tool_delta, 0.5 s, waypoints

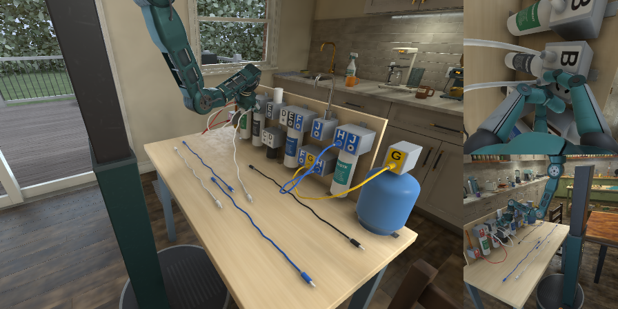R 106 333 1120, 36 66 66, 82 -56 11, 22, tips 0 29 107, 12 7 150, -12 7 151. Base. Camera 579, 0 46 89, 100 0 0

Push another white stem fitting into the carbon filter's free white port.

R500498497499500500497t500500500i478487485m523487485 B500500500
